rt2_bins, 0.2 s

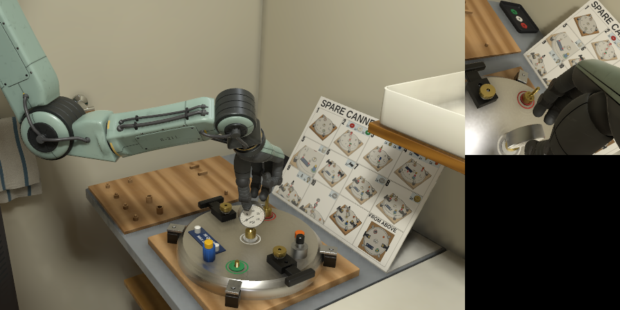R 206 -517 161, 0 -1 -100, 94 -35 0, 34, tips 20 30 148, 30 82 150, 8 82 150, -13 48 79. Base. Camera -766 -605 696, 90 13 -41, 15 -99 3

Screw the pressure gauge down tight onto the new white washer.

0 129 128 127 127 129 192 181 128 128 128 128 128 128 128 128 128 128 128 128 128 128 128
